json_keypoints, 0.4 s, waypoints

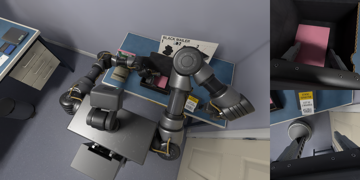R 307 -428 307, 0 0 -100, 0 -100 0, 110. L 524 -100 36, 21 -54 -81, -97 -2 -24, 84. Base. Camera 51 -117 1023, 31 15 -94, 39 -92 -2
{"right": {"points": [307.0, -427.9, 426.5, 306.8, -363.1, 306.4, 307.1, -493.1, 306.7]}, "left": {"points": [499.1, -34.8, 133.6, 473.7, -101.0, 23.7, 574.7, -99.1, 48.5]}, "base": [0.0, 0.0, 0.000]}

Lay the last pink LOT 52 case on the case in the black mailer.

{"right": {"points": [307.0, -428.1, 426.4, 306.9, -363.3, 306.3, 307.2, -493.3, 306.6]}, "left": {"points": [499.3, -7.5, 192.1, 479.8, -74.2, 86.2, 559.3, -72.5, 101.5]}, "base": [0.1, 0.0, 0.000]}
